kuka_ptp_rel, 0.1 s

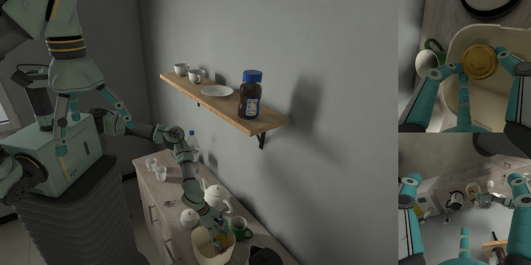R joints 161 16 -138 54 -103 164 39, 408 -217 774, 0 0 -100, 0 100 0, 142, tips 0 -82 147, 71 41 147, -71 41 147. L joints 82 11 -118 71 -145 58 -26, 679 71 122, 56 2 -83, -8 -99 -8, 38, tips 0 62 150, 7 -7 147, -7 -6 147. Torso joints 504. Camera 737 -566 1008, -22 84 -51, 97 25 0

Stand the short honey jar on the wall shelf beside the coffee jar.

R: PTP_REL {A1 -0.05, A2 0.13, A3 0.27, A4 0.17, A5 -0.01, A6 -0.16, A7 0.35}
L: PTP_REL {A1 2.61, A2 0.56, A3 -0.23, A4 2.46, A5 1.33, A6 1.28, A7 -0.22}
L: GRIP(23.5)
